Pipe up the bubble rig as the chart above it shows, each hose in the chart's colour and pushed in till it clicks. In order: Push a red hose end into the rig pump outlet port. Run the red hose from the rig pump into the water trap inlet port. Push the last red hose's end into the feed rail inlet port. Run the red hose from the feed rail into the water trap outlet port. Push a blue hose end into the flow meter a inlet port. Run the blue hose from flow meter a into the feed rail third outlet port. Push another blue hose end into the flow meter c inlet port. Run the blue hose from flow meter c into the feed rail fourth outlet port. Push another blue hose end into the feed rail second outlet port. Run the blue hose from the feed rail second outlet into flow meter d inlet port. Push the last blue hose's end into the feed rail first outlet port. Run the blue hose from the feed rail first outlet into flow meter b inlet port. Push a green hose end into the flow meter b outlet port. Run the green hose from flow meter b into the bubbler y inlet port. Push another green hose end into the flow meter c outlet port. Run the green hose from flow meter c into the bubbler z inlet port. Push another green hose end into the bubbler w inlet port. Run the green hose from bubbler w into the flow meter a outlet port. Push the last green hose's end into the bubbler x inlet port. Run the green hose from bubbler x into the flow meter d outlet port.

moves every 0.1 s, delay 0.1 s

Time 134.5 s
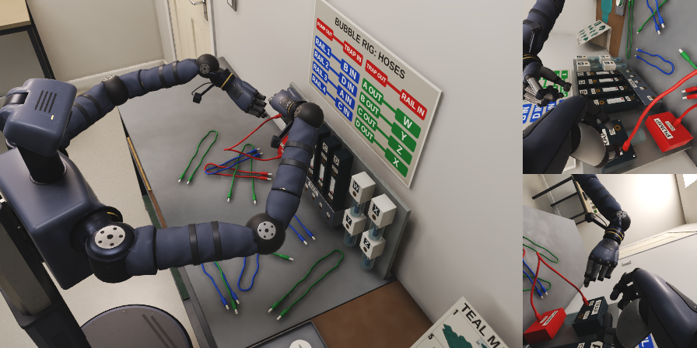C545 R520707515517580558433466566012t518528606i517566608m507544574r490540566l479539559e505707405 L500724541566568532456500590012t515472624i515434625m506457574r490460566l478461560e384710549

L468493485
L477497489
R500500499 L486499493
L494500496
hold
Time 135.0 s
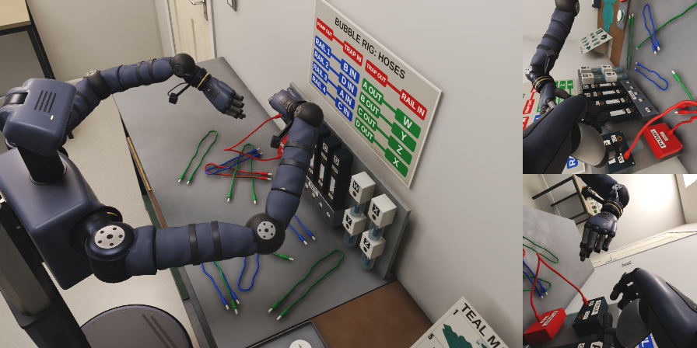C545 R520707515517580558433466566012t518528606i517566608m507544574r490540566l479539559e505707405 L485720534566568532456500590011t515472624i515435625m506457574r490460566l478461560e371709554

hold
hold
R493500494 L492503503499500501500t500497500i500502500
R486500486 L484507507499500502500t501490498i501509498m500500498r500500498l501500498
R481503476498500500500 L475510510499500503500t500496499i500503499m499500500r500499500l501500500e478503505
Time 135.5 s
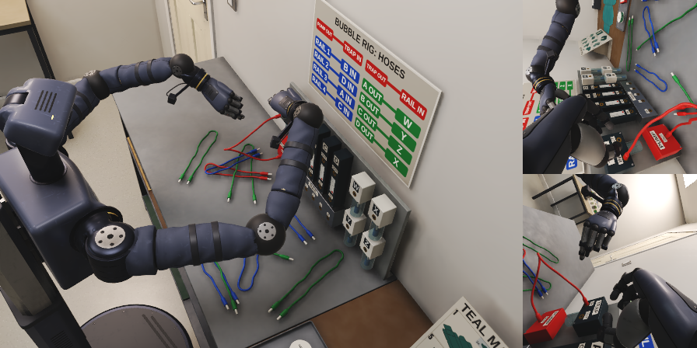C545 R519707514516580558433466566012t518528606i517566608m507544574r490540566l479539559e505707404 L484720534566569532456500590011t515471624i515435625m506457574r490460566l478461560e370710555

R479508469496501500500 L468513513498500504500t500503501i500498501m500500501r500500501e470502506
R481515463494503501500 L463516515498500505500l500500501
R485522460491504502500 L461520517498500505500t500504501
R489525459489504502500 L462523516497500505500
R491528459488504502500 L464528515497500506500
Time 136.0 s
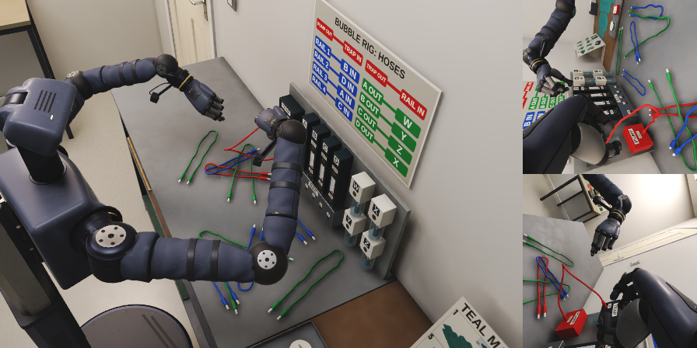C545 R509713496518585550436471571012t518528606i517566608m507544574r490540566l479539559e506710386 L466728541561574530456500590009t515471625i516436626m506457574r490460566l479461560e354712557

R492528460488505503500e494497465 L470534512497500507500
R493528460488506503500 L476539509497500507500
R493527459488506503500 L482543506497500506500e487509498
R493529459488506504500 L488545503497500506500
R493529460489506504500 L493547501497500506500
